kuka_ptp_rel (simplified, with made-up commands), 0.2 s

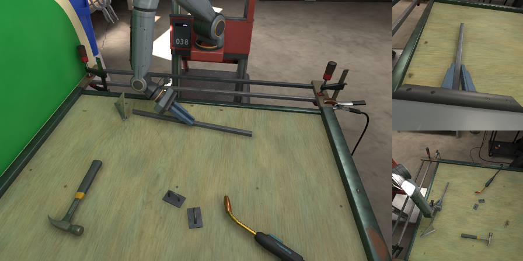R joints 34 41 126 56 58 14, 558 -32 19, 11 78 -62, 99 -14 0, 19. Torso joints 217. Camera 1440 112 793, -73 -10 -68, -14 99 0

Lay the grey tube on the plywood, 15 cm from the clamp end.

PTP_REL {A1 -0.04, A2 -0.04, A3 -0.01, A4 0.03, A5 0.08, A6 0.05}
GRIP(0.0)
